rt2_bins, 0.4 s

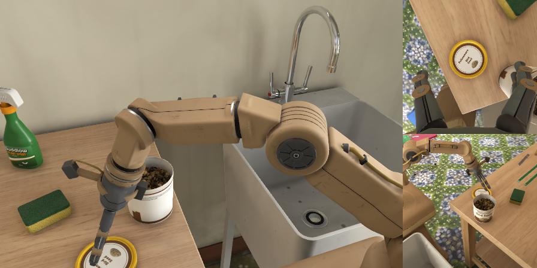R 310 415 991, 14 35 -92, 95 -32 3, 106, tips 0 -75 116, 10 73 116, -10 73 116. Camera -138 387 1460, 78 -27 -56, -33 -95 0

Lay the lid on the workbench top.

0 127 125 142 128 128 128 0 128 128 128 128 128 128 128 128 128
